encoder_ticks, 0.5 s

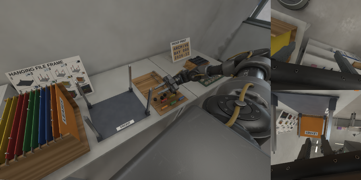R joints 77 88 -119 93 -2 65 29, 384 -446 145, 24 94 -25, -93 15 -32, 28. L joints -25 127 28 120 -70 27 142, 408 442 302, 0 0 -100, 0 100 0, 110. Torso joints 704. Base. Head -38 47. Camera 113 -49 641, 54 -42 -73, -62 -79 0
2921,3051,697,3111,2027,2783,2376,28,1764,3495,2364,3417,1254,2356,3666,110,704,0,0,2048,1615,2582

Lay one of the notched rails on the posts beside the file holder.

3043,3029,773,3056,1653,2559,1899,28,1764,3495,2364,3416,1254,2356,3666,110,704,0,0,2048,1615,2582
